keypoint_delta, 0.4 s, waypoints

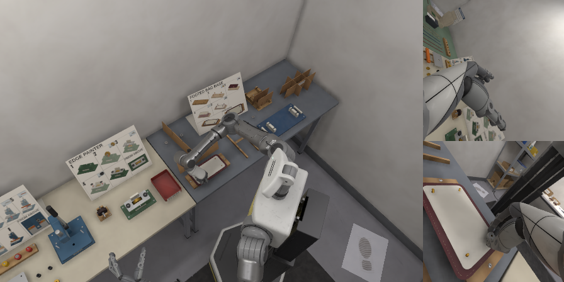R 6 1689 817, 0 100 1, 92 0 -40, 14, tips 16 35 134, 25 66 136, 7 65 136, -11 44 67. L -272 1248 278, -19 -17 97, 98 -2 19, 104, tips 9 10 133, 25 -112 135, 7 -113 135, -11 -113 131. Base. Camera 1735, 4 84 54, 100 -4 0

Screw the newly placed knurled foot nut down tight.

R501500502526500505472499492t501512497i499494498m500494497r500501495 L500499501501501500501501500 B500500500
